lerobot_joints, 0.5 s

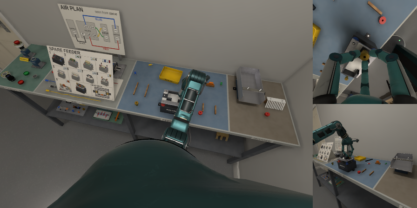R joints 32 28 88 8 -76 168, 525 -255 1010, 1 0 -100, -95 32 -1, 25, tips 0 -22 152, 19 11 153, -17 10 152. Torso joints 809. Base. Camera 97 -11 1688, 51 -8 -86, -16 -99 0
{"j1.pos": 31.5, "j2.pos": 28.0, "j3.pos": 87.8, "j4.pos": 8.4, "j5.pos": -76.2, "j6.pos": 168.2, "grip.pos": 17, "thumb_x.pos": 0.0, "thumb_y.pos": -21.9, "thumb_z.pos": 151.9, "index_x.pos": 18.9, "index_y.pos": 10.9, "index_z.pos": 153.0, "middle_x.pos": -16.7, "middle_y.pos": 9.7, "middle_z.pos": 152.3, "t1.pos": 808.8, "forward.pos": 0.0, "left.pos": 0.0, "turn_left.pos": 0.0}

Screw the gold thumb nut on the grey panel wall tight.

{"j1.pos": 36.4, "j2.pos": 33.3, "j3.pos": 78.2, "j4.pos": 33.1, "j5.pos": -88.4, "j6.pos": 127.4, "grip.pos": 21, "thumb_x.pos": 0.0, "thumb_y.pos": -22.9, "thumb_z.pos": 152.0, "index_x.pos": 20.5, "index_y.pos": 11.7, "index_z.pos": 153.0, "middle_x.pos": -20.0, "middle_y.pos": 11.8, "middle_z.pos": 152.3, "t1.pos": 808.8, "forward.pos": 0.1, "left.pos": 0.0, "turn_left.pos": 0.0}
